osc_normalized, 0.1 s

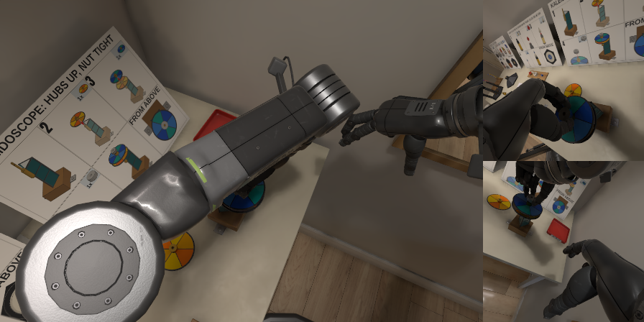R 413 -268 245, 0 0 -100, 83 56 0, 96, tips 15 -12 123, 23 106 124, 6 106 125, -10 41 66, -22 39 60. L 474 -34 206, 1 0 -100, -7 -100 0, 17, tips 17 -31 124, 24 -63 125, 6 -64 126, -10 -43 56, -22 -41 51. Base. Camera 256 49 691, 46 -18 -87, -37 -93 -1

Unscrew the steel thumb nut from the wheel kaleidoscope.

[0.000, 0.000, 0.000, 0.000, 0.000, 0.000, -1.00, 0.000, 0.000, 0.000, 0.000, 0.000, 0.000, 0.000, 0.000, 0.000, 0.000, 0.000, 0.000, 0.000, 0.000, 0.000, 0.000, 0.000, 0.000, 0.000, 0.000, 0.000, 0.95, -0.007, 0.019, 0.008, 0.000, 0.000, 0.000, 0.002, -0.011, 0.000, 0.000, 0.000, 0.000, 0.000, 0.000, 0.000, 0.000, 0.000, 0.000]
